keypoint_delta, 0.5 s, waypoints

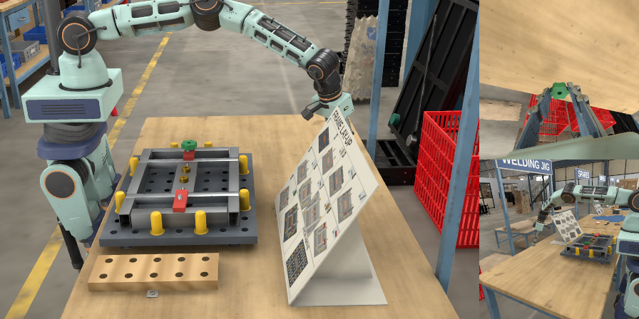R 293 628 1441, 30 93 23, -62 1 79, 41. Base. Camera 1523, -1 42 91, 100 2 0

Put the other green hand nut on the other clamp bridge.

R423418440491500511503499493 B500500500
